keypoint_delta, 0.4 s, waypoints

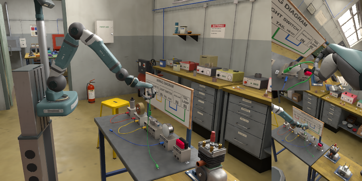R 94 413 1284, 34 94 -7, 94 -34 -1, 0, tips 18 37 107, 20 49 108, 7 45 63. Base. Camera 1521, 0 27 96, 100 0 0

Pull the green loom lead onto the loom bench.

R455628563496502519496503522t502517489i503485489 B500500500
